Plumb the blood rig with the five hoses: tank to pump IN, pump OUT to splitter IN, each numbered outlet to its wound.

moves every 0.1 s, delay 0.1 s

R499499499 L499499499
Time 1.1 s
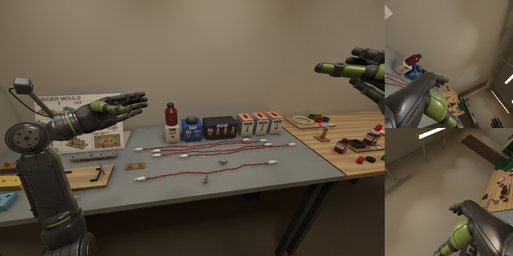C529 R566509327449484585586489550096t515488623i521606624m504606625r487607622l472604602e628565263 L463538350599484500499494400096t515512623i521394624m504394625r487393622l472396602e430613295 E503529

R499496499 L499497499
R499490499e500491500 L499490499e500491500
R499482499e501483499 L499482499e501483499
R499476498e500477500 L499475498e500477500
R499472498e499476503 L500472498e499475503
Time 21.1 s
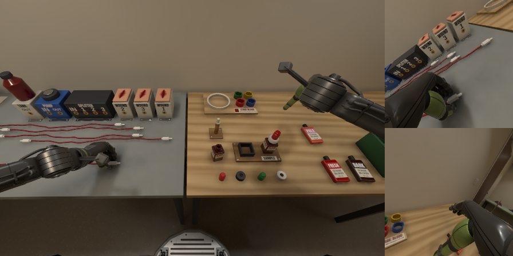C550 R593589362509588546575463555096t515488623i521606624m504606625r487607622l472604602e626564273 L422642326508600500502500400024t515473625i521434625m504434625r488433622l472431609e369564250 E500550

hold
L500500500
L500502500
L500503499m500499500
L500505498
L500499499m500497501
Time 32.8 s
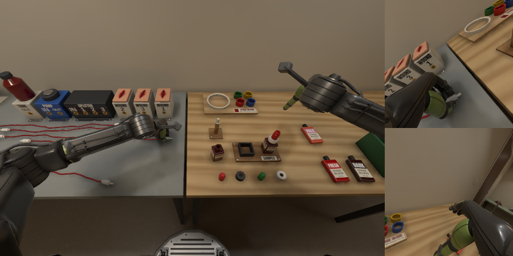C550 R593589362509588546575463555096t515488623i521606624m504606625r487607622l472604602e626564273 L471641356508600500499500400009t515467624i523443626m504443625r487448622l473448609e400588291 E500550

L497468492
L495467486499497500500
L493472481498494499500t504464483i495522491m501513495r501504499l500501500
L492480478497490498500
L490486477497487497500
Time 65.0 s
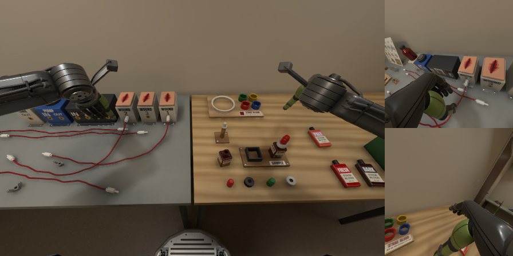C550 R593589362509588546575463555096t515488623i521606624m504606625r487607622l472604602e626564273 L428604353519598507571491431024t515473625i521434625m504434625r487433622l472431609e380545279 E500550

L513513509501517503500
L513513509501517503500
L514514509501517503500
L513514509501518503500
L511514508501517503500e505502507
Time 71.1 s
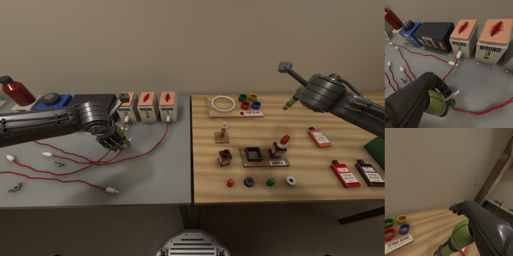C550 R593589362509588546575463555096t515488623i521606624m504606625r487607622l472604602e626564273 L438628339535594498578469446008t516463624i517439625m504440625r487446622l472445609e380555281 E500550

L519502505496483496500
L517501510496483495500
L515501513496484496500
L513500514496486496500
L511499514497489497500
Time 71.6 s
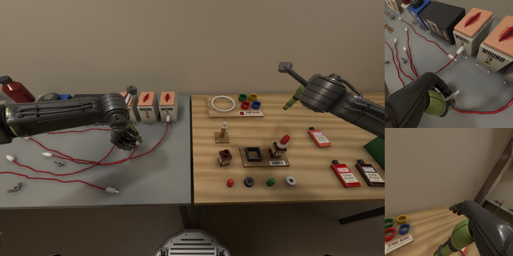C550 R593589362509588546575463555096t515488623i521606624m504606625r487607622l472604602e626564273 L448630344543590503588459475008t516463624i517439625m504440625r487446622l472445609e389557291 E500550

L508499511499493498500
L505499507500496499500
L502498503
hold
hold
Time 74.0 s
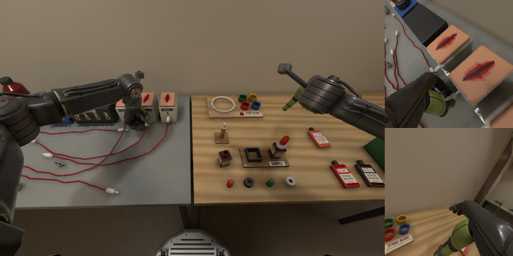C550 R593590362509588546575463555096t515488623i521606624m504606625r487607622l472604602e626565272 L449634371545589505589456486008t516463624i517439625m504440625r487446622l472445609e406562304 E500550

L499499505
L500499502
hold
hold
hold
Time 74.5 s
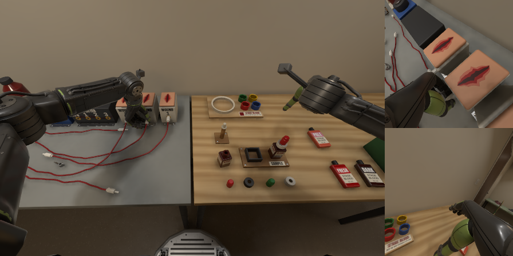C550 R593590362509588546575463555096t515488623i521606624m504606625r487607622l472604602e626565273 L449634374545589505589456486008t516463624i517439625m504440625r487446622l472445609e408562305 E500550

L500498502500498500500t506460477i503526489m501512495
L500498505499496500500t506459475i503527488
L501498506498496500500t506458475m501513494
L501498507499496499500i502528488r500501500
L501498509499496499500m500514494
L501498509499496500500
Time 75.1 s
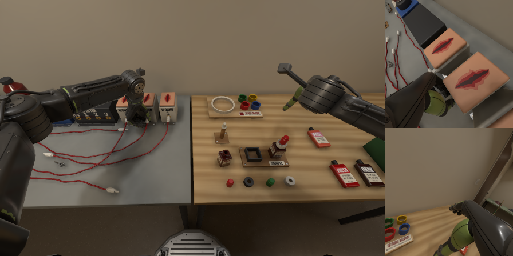C550 R593590362509588546575463555096t515488623i521606624m504606625r487607622l472604602e626565273 L449634376544589505589456492008t515462623i519438626m505440625r487445622l472445609e411563307 E500550

L501497510500496500500
L501496511500496499500
L502496513500496499500
L502496514500496499500t509458475i499529487m501516493r501505498l500501500
L502496516501496499500r502510495
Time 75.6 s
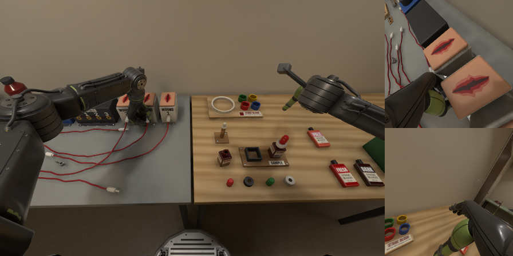C550 R593590363509588547575463555096t515488623i521606624m504606625r487607622l472604602e626565274 L450635378544590504590456501008t512461623i520438626m503438626r486443623l472445609e416564310 E500550

L502496515501497500500
L502496514
L502496514501501499500
hold
hold
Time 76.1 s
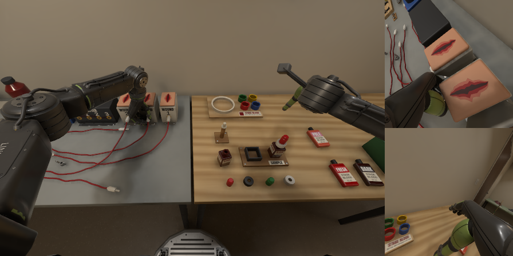C550 R593589363509588547575463555096t515488623i521606624m504606625r487607622l472604602e626565275 L450635379544590505589456507008t511461623i521439626m503438627r487443623l472446609e419564312 E500550

L501496509503504499500
L501497504504507499500
L501497500504508500500e487493495
L501497496504507500500
L501497496502505500500
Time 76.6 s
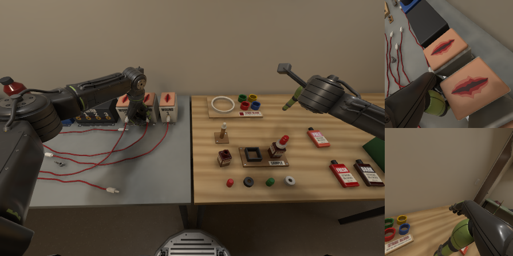C550 R593590362509588546575463555096t515488623i521606624m504606625r487607622l472604602e626565274 L449634377544589506590456500008t514462623i521438626m503439626r487444622l472446609e414563309 E500550

hold
hold
hold
Lt506459476r501506497
Lt504469485i498522491m501511495r500501499l500497500
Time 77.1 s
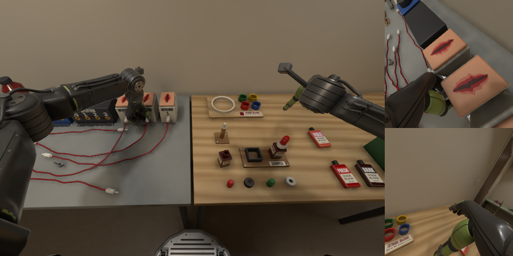C550 R593590362509588546575463555096t515488623i521606624m504606625r487607622l472604602e626564272 L449634376545589506589456496008t516462624i522438627m503439626r488446622l472446609e411562307 E500550

Lt501492496i499507496m501502497r500493500l500491500
Lt499509501i500497499m501495499r500491500l500488500
Lt499512501i501496499m501495499r500489500l500491500
Lt499513501i500497499m500495500r500492500l501493500
Lt500507500i500498499m500498500
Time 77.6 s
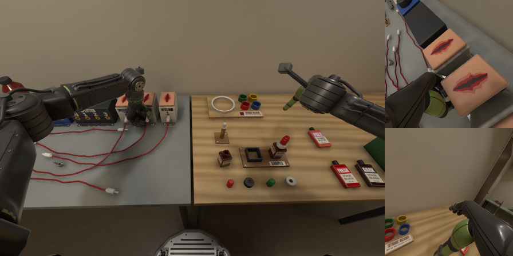C550 R593590361509588546575463555096t515488623i521606624m504606625r487607622l472604602e626564272 L450634376545589506589456495017t515467624i521435626m504435625r488437622l472435609e411562307 E500550

Lt500502500
Lt500499500l500499500
L499499499i500501500
L499498499
L497494497
L495490495
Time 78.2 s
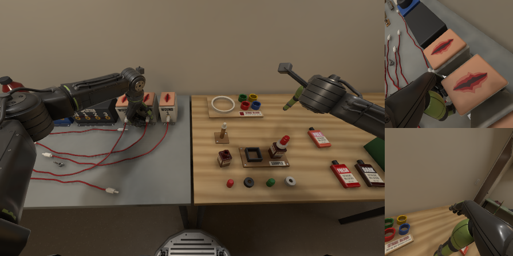C550 R593590362509588546575463555096t515488623i521606624m504606625r487607622l472604602e626564272 L450633376544589506590456495025t515473624i521433625m504433625r488433621l473431609e411562307 E500550

L493482490
L492474485501501501500
L491467479503503503500
Re499501502 L492463473504504505500e477477486
L493462470505505507500
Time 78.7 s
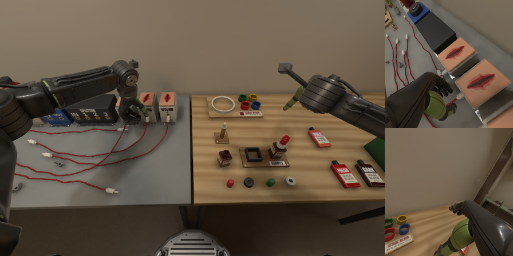C550 R593590362509588546575463555096t515488623i521606624m504606625r487607622l472604602e626564272 L446622370543590507590458492025t515473624i521434625m504433625r488433621l473431609e403556303 E500550

L493462468506506509500
L493462468506507509500
L493463468506507509500
L494467471505506508500
L495473475504505506500
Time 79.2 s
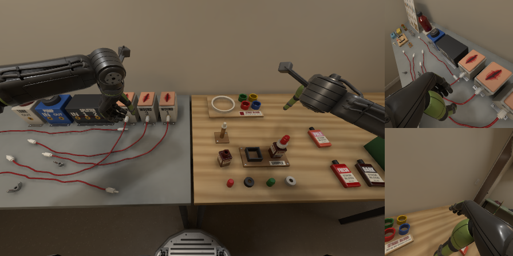C550 R593589362509588546575463555096t515488623i521606624m504606625r487607622l472604602e626564273 L442601354529595514594475478025t515473624i521434625m504433625r488433621l473431609e392544293 E500550

L496481482502503504500e495489492
L497488489501501502500
L499494495
hold
hold
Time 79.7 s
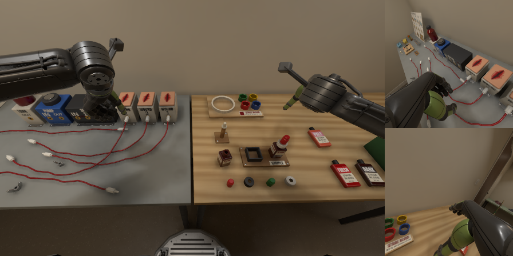C550 R593589362509588546575463555096t515488623i521606624m504606625r487607622l472604602e626564273 L440592346523596517594482472025t515473624i521434625m504433625r488433621l473431609e388539289 E500550

hold
hold
B500503500
B500508500
B500515500
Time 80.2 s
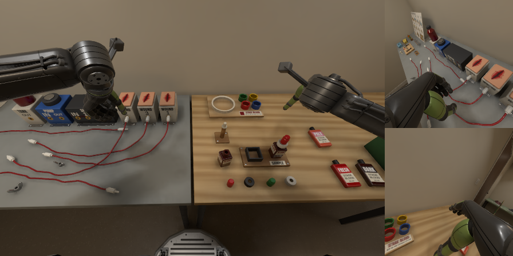C550 R593589362509588546575463555096t515488623i521606624m504606625r487607622l472604602e625564273 L440592346523596517594482472025t515473624i521434625m504433625r488433621l473431609e388539289 E500550

B500521500
B500526500
B500531500
B500537500
B500542500
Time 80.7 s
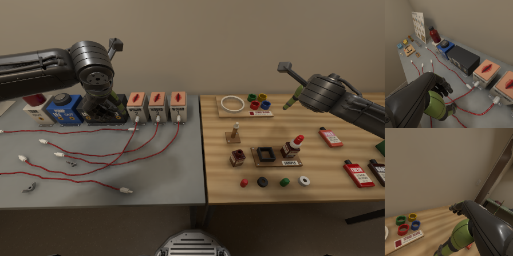C550 R593589362509588546575463555096t515488623i521606624m504606625r487607622l472604602e625564273 L439592346523596517594482473025t515473624i521434625m504433625r488433621l473431609e387540289 E500550

B500546500
B500550500
B500554500
B499557500
B499561500
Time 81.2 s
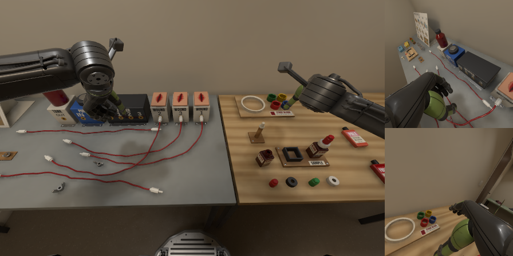C550 R593589362509588546575463555096t515488623i521606624m504606625r487607622l472604602e628564273 L440592346523596517594482473025t515473624i521434625m504433625r488433621l473431609e391540289 E500550

B500563500
B500565500
B500566500
B500567500
B500567500
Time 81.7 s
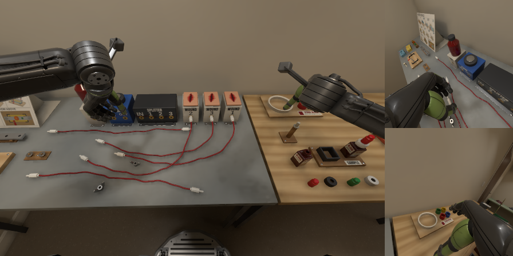C550 R593589362509588546575463555096t515488623i521606624m504606625r487607622l472604602e626564273 L440592346523596517594482472025t515473624i521434625m504433625r488433621l473431609e389539289 E500550

B500568500
B500567500
B499566500
B499564500
B500561500
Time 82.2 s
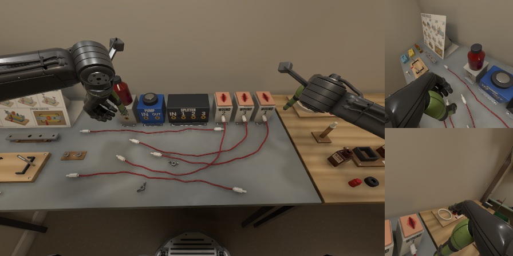C550 R593589362509588546575463555096t515488623i521606624m504606625r487607622l472604602e630564273 L440592346523596517594482472025t515473624i521434625m504433625r488433621l473431609e392539289 E500550

B500559500
B500557500
B500553500
B500548500
B499544500
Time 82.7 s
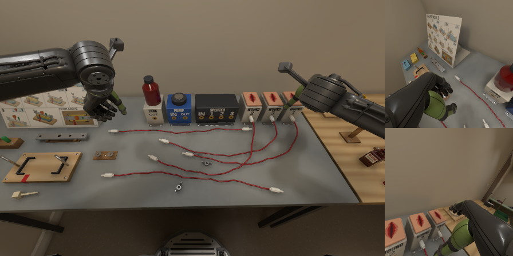C550 R593589362509588546575463555096t515488623i521606624m504606625r487607622l472604602e629564273 L440592346523596517594482472025t515473624i521434625m504433625r488433621l473431609e392539289 E500550

B499539500
B500534500
B500530500
B500524500
B500517500
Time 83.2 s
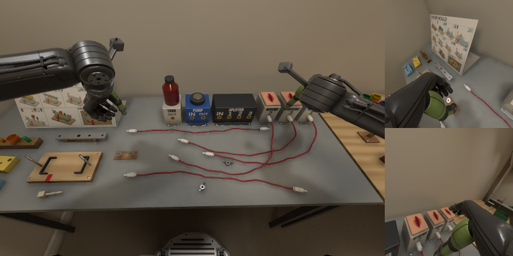C550 R593589362509588546575463555096t515488623i521606624m504606625r487607622l472604602e628564273 L440592346523596517594482472025t515473624i521434625m504433625r488433621l473431609e390539289 E500550

B500512500
hold
hold
hold
hold
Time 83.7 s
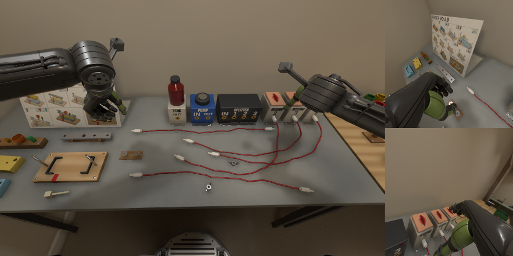C550 R593589362509588546575463555096t515488623i521606624m504606625r487607622l472604602e626564273 L440592346523596517594482472025t515473624i521434625m504433625r488433621l473431609e389539289 E500550

hold
hold
R493500498499499500500t500506501i500494501m500493500r500493500l500495503 L496499500501501501500
R488502498499498500500t500512501i500488501m500488500r500488500l500491505 L495499501502502502500
R477505497497496500500i500486501m500488500r500488500 L492498502503503503500
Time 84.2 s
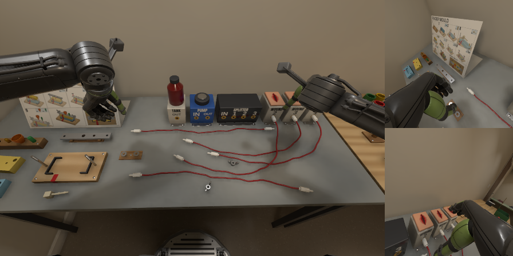C550 R592590362509589546574464556096t515491624i521602625m504603625r488603622l472602604e626564273 L439592346522596518594483471025t515473624i521434625m504433625r488433621l473431609e388539289 E500550

R466509496495495500500t500513500i500488500m500488500r500488500l501490504 L489498504503504505500
R456511495494494500500t500512500i500489500m500488500r500488500l501490503 L486498506504505506500
R450513495494492500500t500513500i500489500m500488500r500488500l501491502e480508527 L483498507505505507500
R448514495493491500500t500513500i500489500m500488500r500488500l500486501e477507528 L483498507506505508500
R448513495493492501500t500512500i500489500m500488500r500488500l500488500e475508528 L483498506506506508500
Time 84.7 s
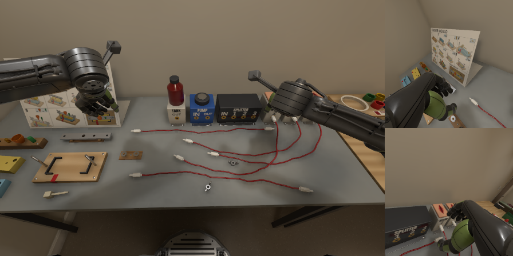C550 R567597359503593536566471570054t515513624i521581626m504582625r488582622l473584609e616569287 L431592350512596524592498462025t515473624i521434625m504433625r488433621l473431609e385540285 E500550

R449513495493492501500t500510500i500488500m500488500r500488500l500489500 L484498506506506507500
R449513494494492500500t500509500i500489500m500488500r500489500l500490500 L484498506506506507500
R449514494493492500500t500508500i500494500m500495500r500495500l500495500 L483498506505505507500
R449514495493492501500t500502500i500496500m500496500r500496500l500496500e466507523 L484498507505505507500
R449513495493491501500t500503500e465506521 L484499507506506508500
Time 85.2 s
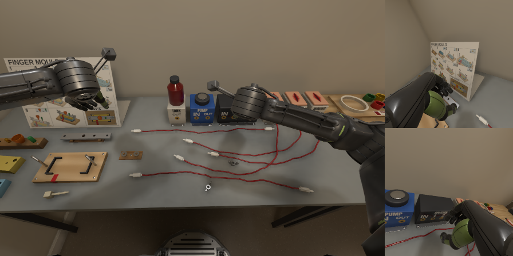C550 R541604357498597525555480581028t515525624i521567626m504568625r488569622l473570609e602574298 L422591354503595532588513453025t515473624i521434625m504433625r488433621l473431609e382541281 E500550

R450513495494491501500t500505499i500496499m500497499e462506519 L485498506506506508500
R449514495494492501500t500502500i500500499m500499500l500499500 L484498506506505507500
R450514495493492501500i500501500 L485497506506505507500
R454519495493492501500 L486499505505505507500
R460523496494492501500 L488498505504505506500
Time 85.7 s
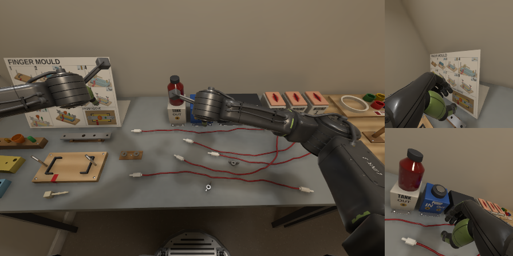C550 R513613354494599511542492590024t515528624i521566625m504566625r488567622l473569609e581577308 L413590359494591542579530447025t515473624i521434625m504433625r488433621l473431609e378544276 E500550

R469527497495493501500e476509503 L492498504503503504500e497499495
R478526497496495501500 L496498501502502502500
R487520498498497501500 L500498500
R493512498499498500500
R498504499500499500500
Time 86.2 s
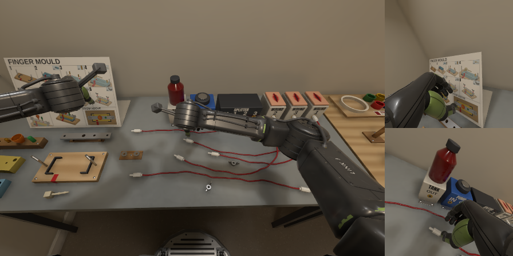C550 R499626353493600503533500594025t515527624i521567625m504566625r488567622l473569609e570583309 L410590361491589546575536444025t515473624i521434625m504433625r488433621l473431609e377544272 E500550

hold
R501499499
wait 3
L502498499
R502499499
L502498498
hold
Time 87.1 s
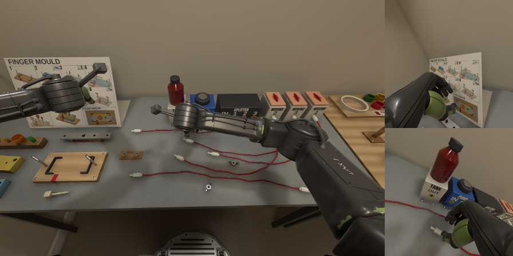C550 R499627353493600503533500595025t515527624i521567625m504566625r488567622l473569609e569584309 L410590361491589546575536444025t515473624i521434625m504433625r488433621l473431609e377544273 E500550

hold
hold
R502504499
R502510499
R503518499
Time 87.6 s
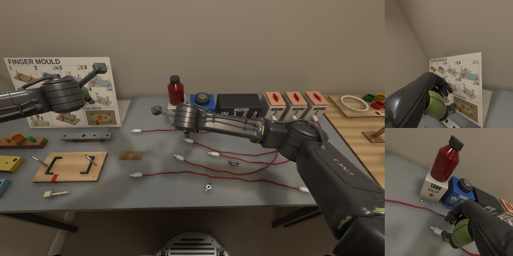C550 R499628353493600503532500595025t515527624i521567625m504566625r488567622l473569609e569584309 L410590360491589546575536444025t515473624i521434625m504433625r488433621l473431609e377544273 E500550

R503524500
R503525500
R502521499e499507497
R501514499
R501508499
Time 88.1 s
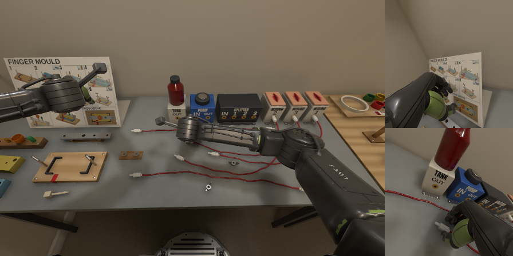C550 R500641353493600503532500595025t515527624i521567625m504566625r488567622l473569609e569589306 L410590360491589546575536444025t515473624i521434625m504433625r488433621l473431609e377544273 E500550

hold
hold
hold
Rm500501501
R500501498t500505500i500495500m500496501r500495500l500495500
R499499497499501501500
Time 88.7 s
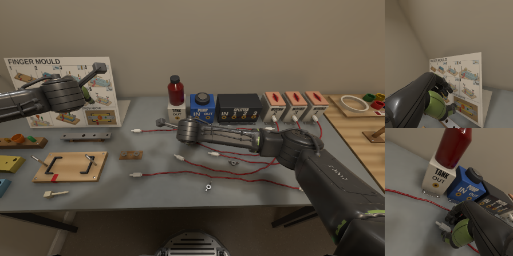C550 R500642353493600503532499595024t515527624i521567625m504566625r488567622l473569609e569590306 L410590361491589546575536444025t515473624i521434625m504433625r488433621l473431609e377544273 E500550

R498500496t500505500i500494500r500495500l500495500
R499504496t500505500i500494500m500495500r500495500l500494500
R500505497500500500500t500504500i500494500m500495500r500495500l500494500
Rt500499500i500499500r500495500l500494500
Rt500503499i500497499m500501500r500495500l500496500
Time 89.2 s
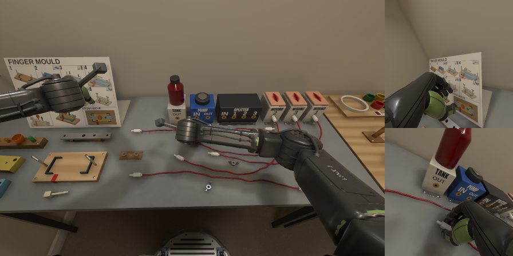C550 R499641353493600504533499594013t515532625i521560626m504560625r488559622l472560609e569590306 L410590361491589546575536444025t515473624i521434625m504433625r488433621l473431609e377544273 E500550

Rt502516495i499491497m500498499
Rt503529488i499484494m500495498
Rt505537482i499479491m500491496
Rl500499500
hold
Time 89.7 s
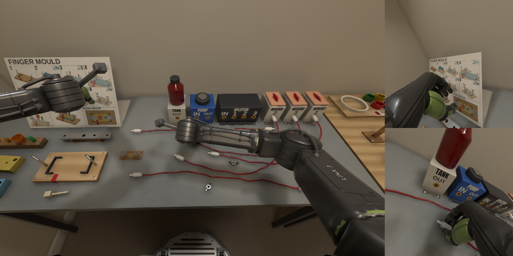C550 R499642353493600504533499594010t515535624i522559626m504560624r487555622l472556609e569590306 L410590361491589546575536444025t515473624i521434625m504433625r488433621l473431609e377544273 E500550

Rm501491497r501493497
Rt504535483r501493497l500499500
hold
hold
R500498498
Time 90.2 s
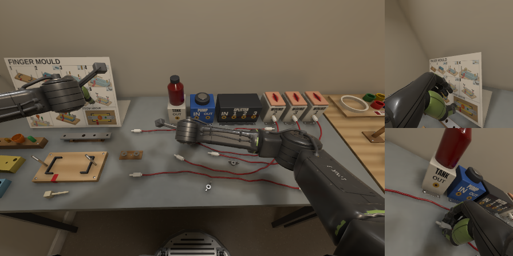C550 R499642353493600504533499594009t515535624i526557625m504559624r488556622l472555610e569590306 L410590361491589546575536444025t515473624i521434625m504433625r488433621l473431609e377544273 E500550

R500490498
R502476497t504536482m500490496l500499500
R505463496
R509456492500501500500e508480507
R512453489499503501500e509479507
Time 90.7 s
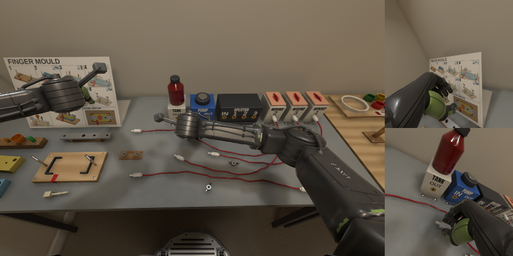C550 R500633352493600503533500594009t515535624i526557625m504559625r488556622l472554610e570587307 L410590360491589546575536444025t515473624i521434625m504433625r488433621l473431609e377544272 E500550

R514456486498506502500e508483505
R517460485497510502500e508481505
R518464486496513503500e509474506
R520470489496516504500e512472505
R524483496495518505500e516474502
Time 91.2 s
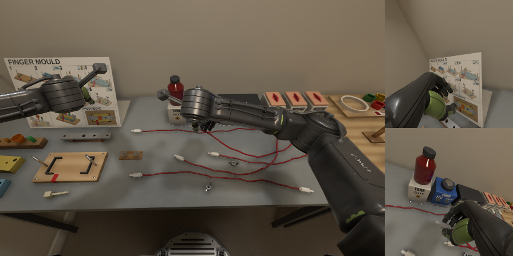C550 R507611345489599500547505588009t515535624i526557625m503559625r488556622l472554609e576576311 L410590360491589546575536444025t515473624i521434625m504433625r488433621l473431609e377544273 E500550

R528496502495518505500e519477499
R532508509495518505500e524482495
R535516513495517505500e525482493
R536520515495517505500e522489492
R536521515496518505500e519501491 L501499499
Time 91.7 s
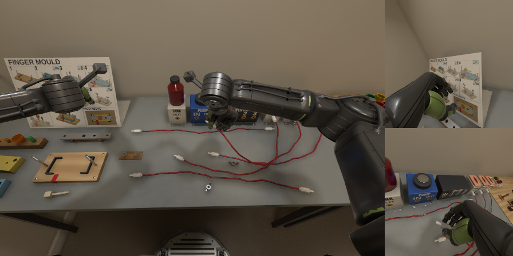C550 R522610347479598497572517567009t515535624i526557625m503559625r488556622l472554609e587564309 L410590360491589546575536444025t515473624i521434625m504433625r488433621l473431609e377544273 E500550

R535520514496518505500
R537519513496518505500
R538517508496517504500
R539515503495517504500
R541512497495518505500
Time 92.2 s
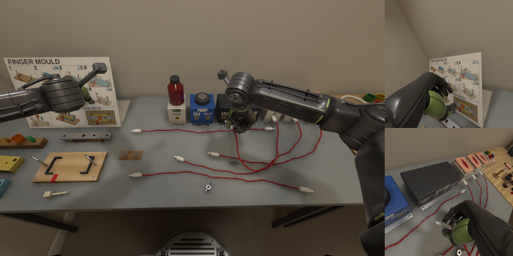C550 R542621355469595498588530538009t515535624i526557625m503559625r488556622l472554609e598567303 L410590360491589546575536444025t515473624i521434625m504433625r488433621l473431609e377544272 E500550

R541510492496518505500e523503482
R542510490496518505500e524500480
R541509489496517505500
R538508490496514504500
R532507491497511503500
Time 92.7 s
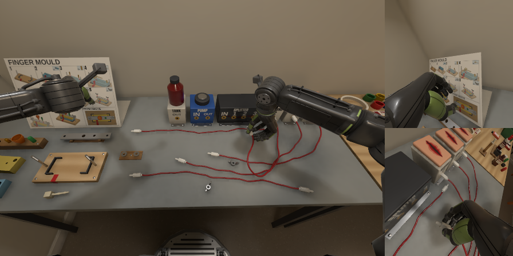C550 R564628352460591503591540504009t515535624i526557625m503559625r488555622l472554609e610569293 L410590360491589546575536444025t515473624i521434625m504433625r488433621l473431609e376544273 E500550

R523504494498507501500
R514502496499504500500
R506500498
hold
R500499499500500500500
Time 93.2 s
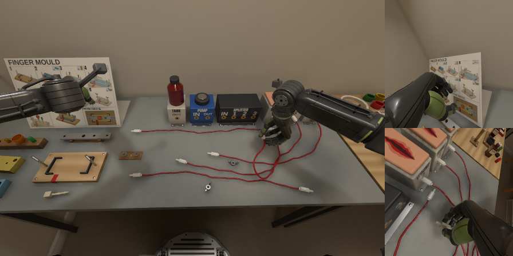C550 R575630350457590505590543491009t515535624i526557625m503559625r488555622l472554609e615570287 L410590361491589546575536444025t515473624i521434625m504433625r488433621l473431609e376544273 E500550

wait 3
R499499499
hold
R499499499
hold
hold
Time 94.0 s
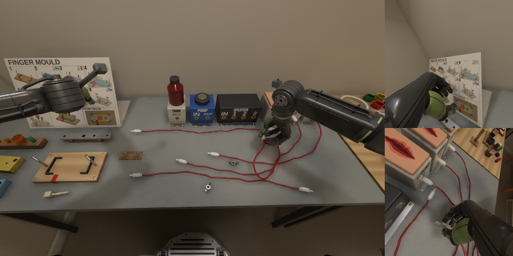C550 R574630350457590505590543491009t515535624i526557625m503559625r488555622l472554609e615570287 L410590361491589546575536444025t515473624i521434625m504433625r488433621l473431609e376544273 E500550

hold
R500500505
R499502512
R499504523500501500500
R498506531499502500500
R498506533499502500500
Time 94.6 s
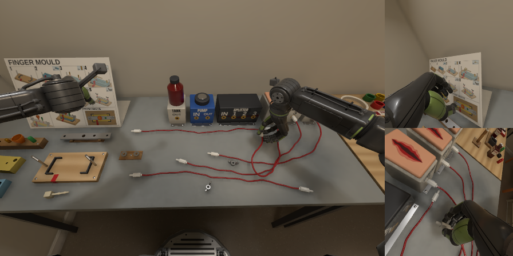C550 R574632355457590505590543490009t515535624i526557625m503559625r488555622l472554609e612571291 L410590361491589546575536444025t515473624i521434625m504433625r488433621l473431609e376544273 E500550

R499504529
R500501523501501500500
R500500517
R500499512e487497511
R500498509e490496508
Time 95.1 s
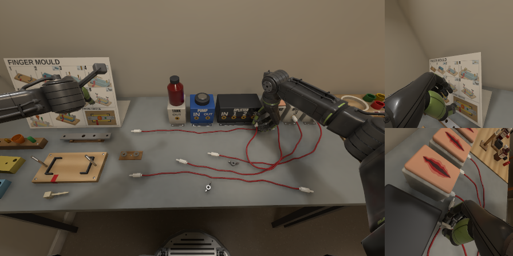C550 R573634370457590505589543488009t515535624i526557625m503559625r488555622l472554609e600572300 L410590360491589546575536444025t515473624i521434625m504433625r488433621l473431609e376544272 E500550

R500498506
R500499503
hold
hold
R500499502500501500500t505541478i494478490m501489495
